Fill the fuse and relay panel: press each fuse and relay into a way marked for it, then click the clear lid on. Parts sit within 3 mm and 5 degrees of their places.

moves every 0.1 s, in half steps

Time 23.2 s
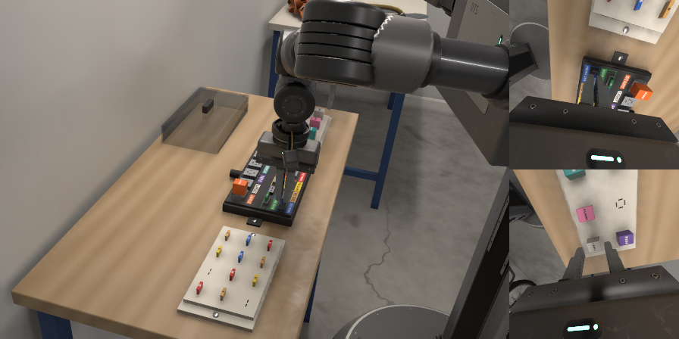C532 R553648564500600500404500528038e563551616 L523650458500600500404500528004e529553405

L500514500
L500518500
L500522500
L500526500
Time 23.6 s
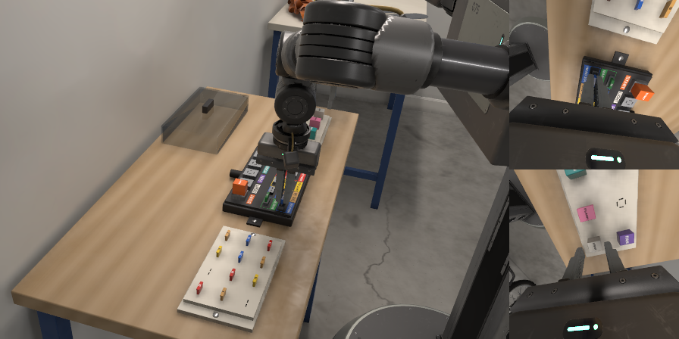C532 R553648564500600500404500528038e563551616 L524651458500600500404500528004e529553405

L500530500
L500534500
L500532498
hold
hold
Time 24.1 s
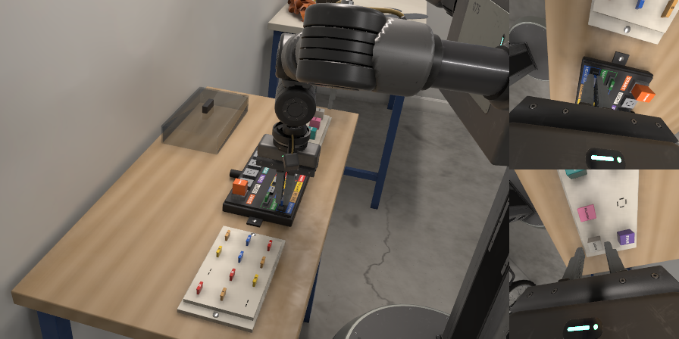C532 R554648564499600500404499528038e563551616 L523652458499600500404499528004e529554405

R496512499 L500522498
R496524499 L500516498
R496530501 L500512500
R498524500 L500506500
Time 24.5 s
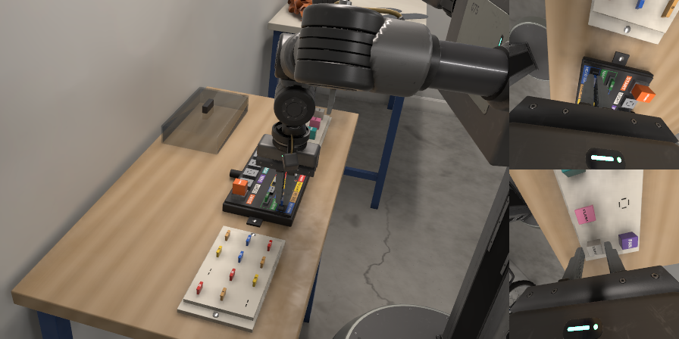C532 R553652564500600500404500528038e562554616 L523652458500600500404500528004e529554405

R498516500 L500502500
R500510498 L500500500
hold
hold
hold
